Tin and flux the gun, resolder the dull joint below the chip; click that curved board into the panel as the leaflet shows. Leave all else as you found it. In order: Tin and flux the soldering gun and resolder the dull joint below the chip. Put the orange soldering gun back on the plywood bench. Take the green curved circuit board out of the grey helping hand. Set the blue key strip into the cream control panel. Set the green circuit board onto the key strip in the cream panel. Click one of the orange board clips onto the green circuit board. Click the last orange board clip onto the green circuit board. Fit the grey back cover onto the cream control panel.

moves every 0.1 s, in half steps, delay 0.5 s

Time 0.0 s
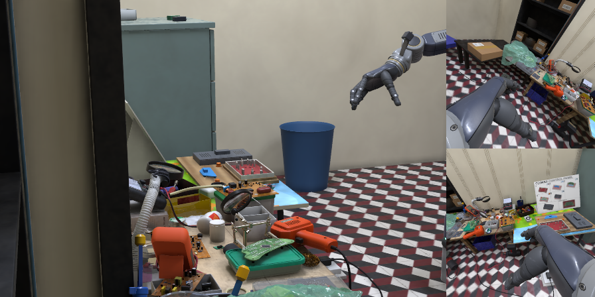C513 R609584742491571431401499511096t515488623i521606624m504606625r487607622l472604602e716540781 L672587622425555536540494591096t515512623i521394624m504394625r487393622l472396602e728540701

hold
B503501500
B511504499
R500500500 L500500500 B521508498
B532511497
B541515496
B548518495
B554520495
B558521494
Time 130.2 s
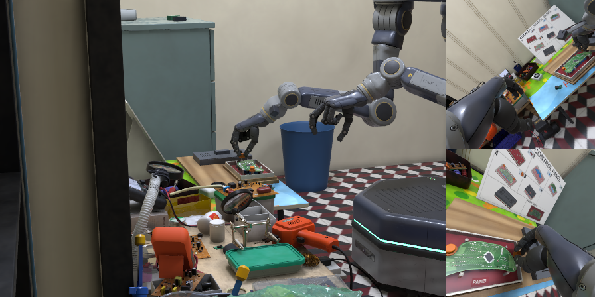C513 R515632796485599503403484520003t515538623i523557625m506556625r490543556l478542551e624602804 L572601719469595500595531503057t515490624i523417625m506417625r490459566l479461559e668585669

R503508501
R503516501
R503522501
R504528500
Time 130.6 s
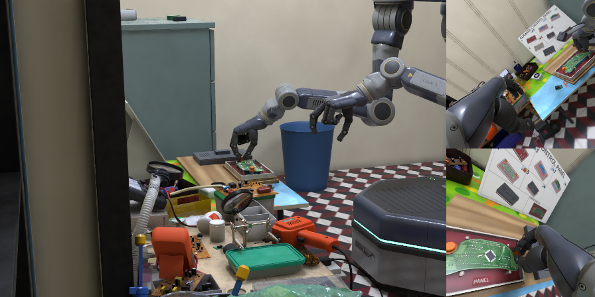C513 R515634796487599503403487520004t515538623i523557625m506556625r490543556l478542551e623602803 L572601719469595500595531503057t515490624i523417625m506417625r490459566l479461559e668585669

R505528502
R503526503
R503514501
R501502502
R501494502e498496490
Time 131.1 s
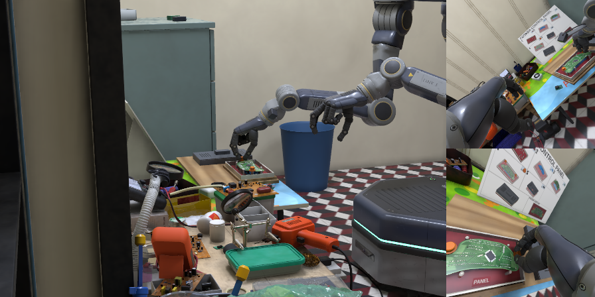C513 R515635796486599503403485520003t515538623i523556625m506556624r490543556l478542551e623602804 L572600719469595500595531503057t515490624i523417625m506417625r490459566l479461559e668585669

R501490502
R502490499
hold
hold
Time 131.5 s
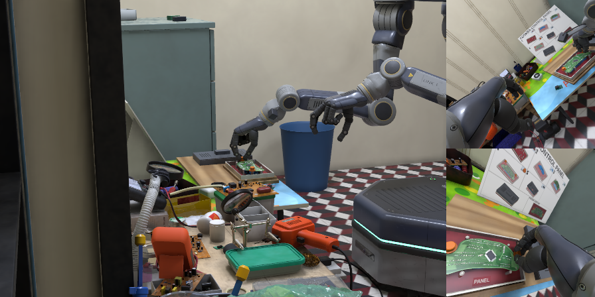C513 R515635796486599503403486520003t515538623i523557625m506556624r490543556l478542551e623602803 L572601719469595500595531503057t515490624i523417625m506417625r490459566l479461559e668585669

hold
hold
hold
hold
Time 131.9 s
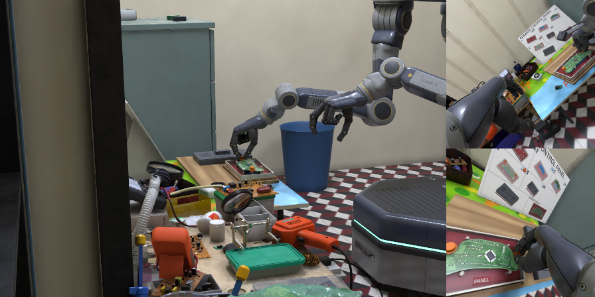C513 R515634796487599503403487520004t515538623i523557625m506556625r490543556l478542551e623602802 L572601719469595500595531503057t515490624i523417625m506417625r490459566l479461559e668585669

R500496500
hold
R501498502
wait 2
R500502500
R500504500
R500506500
R501506502
hold
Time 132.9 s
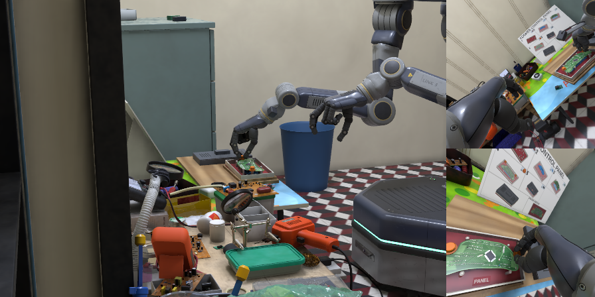C513 R515633796487599503403487520004t515538624i523557625m506556625r490543556l478542551e623601802 L572601719469595500595531503057t515490624i523417625m506417625r490459566l479461559e668585669

hold
Rt501513495i499493497m500494497
Rt500499500i500499500m500499500
Rt500499500i500501500m500501500
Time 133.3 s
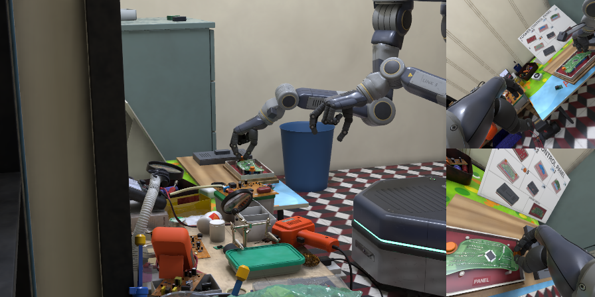C513 R515635796487599503403487520004t515538623i523557625m506556625r490543556l478542551e623602803 L572601719469595500595531503057t515490624i523417625m506417625r490459566l479461559e668585669

Rt500498500i499503500m500503500
Rt500497500i499504500m500504500
Rt500492500i500508500m500509500r500499502l500499501
Rt500487501i500510500m500511501r500497503l500500503
Rt500486501i500506500m500507501r500498506l500499504
Rt500487501r500499504
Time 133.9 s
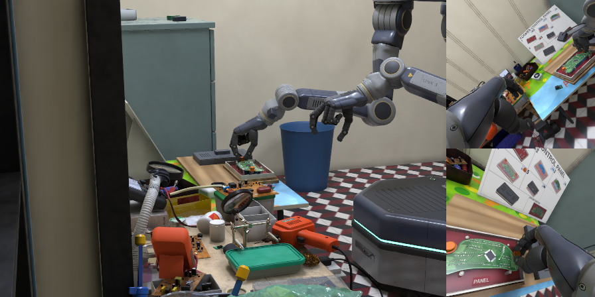C513 R515635796487599503403487520007t515536624i524558626m506557625r490543556l478542551e623602803 L572601719469595500595531503057t515490624i523417625m506417625r490459566l479461559e668585669

Rt499490501l501498504
R502496499t499491501r500500502
R502482499r500500502l501499503
R496470506500506500500t500496501r500500502
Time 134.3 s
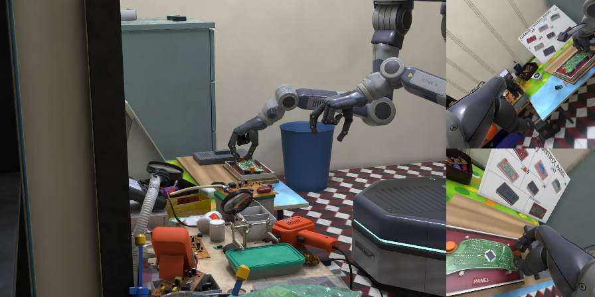C513 R515635796487599503403487520020t515531623i523566626m506566625r490541558l478541552e623602803 L572601719469595500595531503057t515490624i523417625m506417625r490459566l479461559e668585669

R490464517497520499500t500504501r500500502
R481472532497536499500t501507500r500500502l500500501
R475486542497548497500r500500502
R471496548497556497500
